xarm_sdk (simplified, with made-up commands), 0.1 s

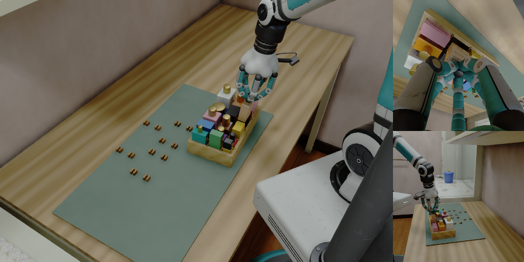R 454 48 925, 4 13 -99, -36 93 11, 10, tips 0 -13 145, 12 -4 146, 8 11 146, -8 11 146, -12 -4 145. Base. Camera -215 538 1545, 66 -31 -69, -42 -91 1
arm.set_servo_cartesian([454.2, 47.6, 925.0, 173.9, 4.8, -159.2])
arm.set_gripper_position(54)
arm.move_thumb(0.0, -12.6, 145.3)
arm.move_index(12.4, -4.1, 145.6)
arm.move_middle(7.5, 11.0, 146.0)
arm.move_ring(-7.9, 10.5, 145.8)
arm.move_little(-12.1, -4.0, 145.5)
base.move(0.0, 0.0, 0.0)

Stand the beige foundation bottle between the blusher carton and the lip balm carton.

arm.set_servo_cartesian([454.2, 48.0, 913.8, 174.2, 4.9, -159.2])
arm.set_gripper_position(98)
arm.move_thumb(0.0, 10.6, 128.5)
arm.move_index(-19.3, 6.5, 118.5)
arm.move_middle(-12.5, -17.1, 117.7)
arm.move_ring(12.2, -16.4, 118.5)
arm.move_little(18.9, 6.0, 119.5)
base.move(-0.2, 0.1, 0.0)
